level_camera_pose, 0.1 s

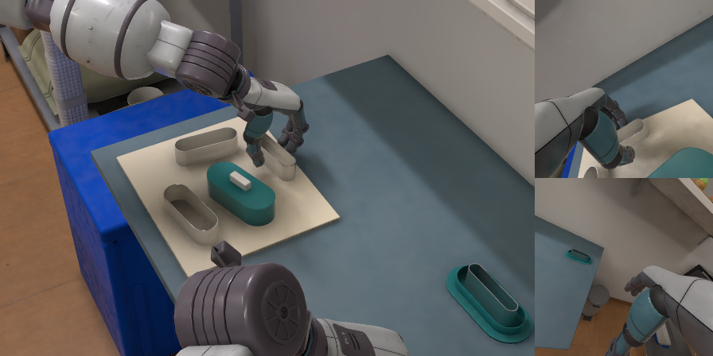R 89 771 463, 0 100 0, 98 0 19, 119, tips 21 -14 152, 30 130 154, 6 130 155. L 12 982 1114, -1 100 0, -79 -1 -61, 45, tips 21 -25 153, 30 -91 154, 5 -90 155. Base. Camera 1025, 0 69 73, 100 0 0
R522693366500600500598500519119t500500500i500500500m500500500 L503745529499600500421499439045t500500500i500500500m500500500 B500500500

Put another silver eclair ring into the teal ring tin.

L503745529499600500421499439038t500495500i500503500m500505500
